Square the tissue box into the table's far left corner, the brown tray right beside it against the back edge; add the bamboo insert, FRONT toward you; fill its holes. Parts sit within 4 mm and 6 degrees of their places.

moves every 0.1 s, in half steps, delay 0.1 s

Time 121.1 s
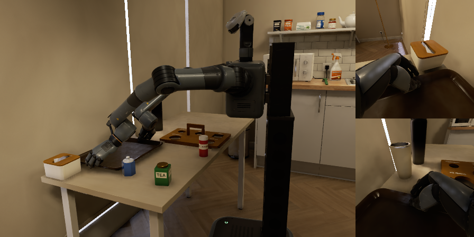C513 R445625642445580526543501590009t517535623i525564625m506557625r486543556e513540656 L401624555446580527544499590009t517466624i525436625m506446625r486458556e490529524

Rt500483499i501512499m500516498r500499505 Lt500514500i501486500m500480499r500502506
Rt500486500i501511500m500519499r500499505 Li501488500m500480498r500502507
Ri500505500m500509500r500499506 L502498499i501494500m500489500r500501505
Ri500499500m500502501 Li500501500m500498501r500500504e500494503
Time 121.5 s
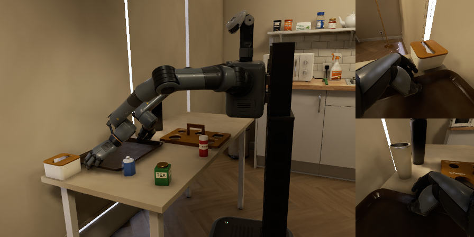C513 R445625642445580526543501590036t517521623i526575624m506573624r487542561e513540656 L401624555446580527544499590036t517478624i526424625m506427623r487460562e490529524

Ri500498500m500498501r500499504 L500500500
hold
Li500501500m500501500r500500501
Rt500501500
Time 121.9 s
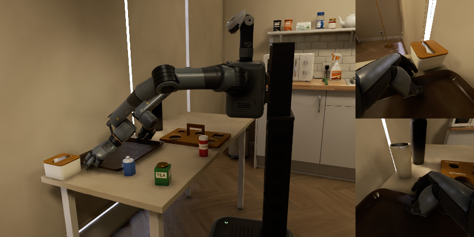C513 R445625642445580526543501590039t517519623i526574625m506575625r487540566e513540656 L401624555446580527544499590039t517481623i526425625m506425624r487460567e490529524

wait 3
R504486499 L504484499
R509468498 L507466497
R518448506500502500500 L513442497498502501500
R529438523500504500500 L517424502
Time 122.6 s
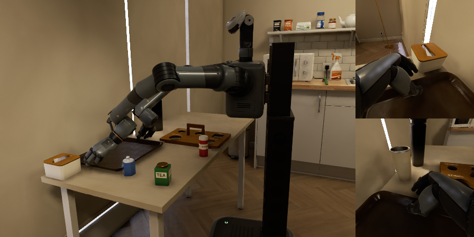C513 R447620642445580526543501590039t517519623i526574625m506575625r487540566e513537657 L402619555447580527544499590039t517481623i526425625m506425624r487460567e491526522

R543444557500508500500 L521402514500504500500
R556458589500512497500 L524388527500506500500
R562470607500514497500 L527380537499508498500e533442474
R563474611499514498500 L528380542499508498500e532444479
